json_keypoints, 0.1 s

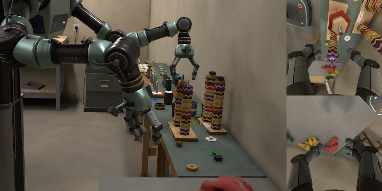R 502 -576 251, 30 24 -92, -63 78 0, 57, tips 0 -37 145, 12 36 147, -12 36 146. L 651 183 267, 6 -25 -97, 97 25 0, 67, tips 0 43 145, 12 -41 146, -12 -42 146. Base. Camera 506 -1524 594, -2 97 -24, 100 3 5
{"right": {"points": [466.7, -604.9, 362.0, 526.3, -605.6, 251.1, 478.0, -546.1, 251.2], "thumb": [0.0, -37.5, 145.4], "index": [11.5, 36.2, 146.6], "middle": [-11.5, 36.3, 146.5]}, "left": {"points": [643.7, 212.6, 383.5, 693.6, 194.0, 267.4, 608.9, 172.1, 267.4], "thumb": [0.0, 43.1, 145.4], "index": [11.5, -41.4, 146.4], "middle": [-11.5, -41.6, 146.5]}, "base": [0.0, 0.0, 0.000]}

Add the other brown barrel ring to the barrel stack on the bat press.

{"right": {"points": [466.8, -604.6, 362.1, 526.6, -605.7, 251.1, 477.9, -545.5, 251.2], "thumb": [0.0, -37.7, 145.5], "index": [11.5, 36.6, 146.7], "middle": [-11.5, 36.6, 146.5]}, "left": {"points": [625.7, 271.3, 374.7, 681.7, 253.1, 260.8, 597.1, 220.7, 260.4], "thumb": [0.0, 44.5, 145.3], "index": [11.5, -42.9, 146.2], "middle": [-11.5, -43.2, 146.4]}}
